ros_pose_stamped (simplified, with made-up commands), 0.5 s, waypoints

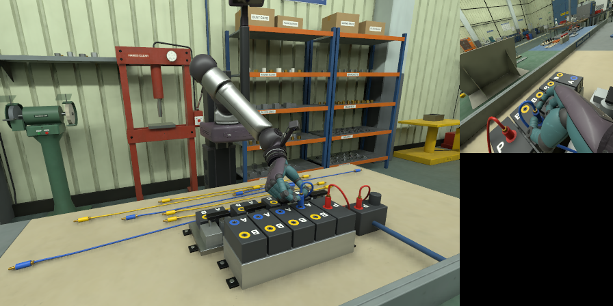R 748 -72 944, 71 33 -62, 43 -90 2, 7, tips 20 32 107, 18 63 108, 7 45 62, -10 43 56, -22 42 50. Base. Camera 1193 -436 1212, -90 35 -25, 37 93 -3
pose: {position: {x: 0.7476, y: -0.0716, z: 0.9440}, orientation: {x: -0.878, y: -0.206, z: -0.424, w: 0.086}}
gripper: {position: 0.0072}
thumb: {thumb_x: 0.0203, thumb_y: 0.0320, thumb_z: 0.1068}
index: {index_x: 0.0183, index_y: 0.0631, index_z: 0.1076}
middle: {middle_x: 0.0068, middle_y: 0.0453, middle_z: 0.0621}
ring: {ring_x: -0.0103, ring_y: 0.0429, ring_z: 0.0555}
little: {little_x: -0.0223, little_y: 0.0419, little_z: 0.0503}
base: {forward: 0.0000, left: 0.0000, turn_left: 0.000}

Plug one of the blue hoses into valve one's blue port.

pose: {position: {x: 0.7496, y: -0.0740, z: 0.9595}, orientation: {x: -0.873, y: -0.227, z: -0.430, w: 0.041}}
gripper: {position: 0.0091}
thumb: {thumb_x: 0.0181, thumb_y: 0.0304, thumb_z: 0.1067}
index: {index_x: 0.0173, index_y: 0.0636, index_z: 0.1076}
middle: {middle_x: 0.0063, middle_y: 0.0443, middle_z: 0.0718}
ring: {ring_x: -0.0102, ring_y: 0.0408, ring_z: 0.0634}
little: {little_x: -0.0215, little_y: 0.0399, little_z: 0.0560}
base: {forward: 0.0001, left: 0.0000, turn_left: 0.000}
